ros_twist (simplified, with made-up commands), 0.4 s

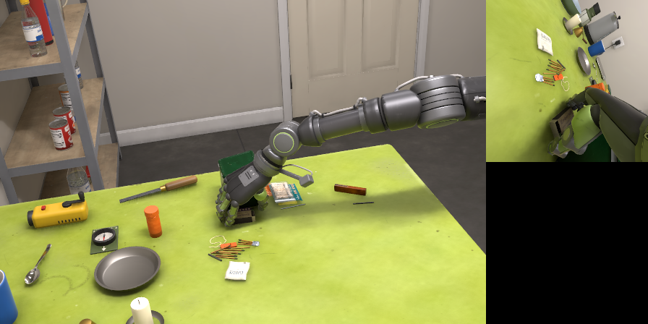R 469 -646 21, -22 -27 -94, 86 -50 -6, 74, tips 16 4 113, 25 92 112, 6 96 114, -12 97 111, -28 91 94. Camera 1298 19 764, -68 -54 -50, -58 81 -9

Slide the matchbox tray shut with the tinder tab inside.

twist: {linear: {x: -0.001, y: -0.003, z: 0.002}, angular: {x: 0.00, y: 0.01, z: 0.01}}
gripper: {position: 0.075}
thumb: {thumb_x: 0.000, thumb_y: 0.000, thumb_z: 0.000}
index: {index_x: 0.000, index_y: 0.000, index_z: 0.000}
middle: {middle_x: 0.000, middle_y: 0.000, middle_z: 0.000}
ring: {ring_x: 0.000, ring_y: 0.000, ring_z: 0.000}
little: {little_x: 0.000, little_y: 0.000, little_z: 0.000}
